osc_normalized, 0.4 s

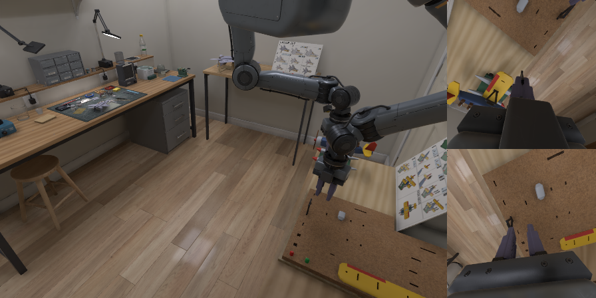R 136 -174 963, -1 0 -100, 35 -94 0, 26. L 282 -54 1019, -1 -1 -100, -84 54 0, 4. Base. Camera -459 -547 1534, 41 73 -55, 87 -49 1

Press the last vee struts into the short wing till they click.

[-0.099, 0.165, -0.155, -0.004, 0.000, 0.258, 0.45, 0.505, 0.272, 0.202, 0.007, -0.002, 0.509, 1.00, 0.000, 0.000, 0.000]
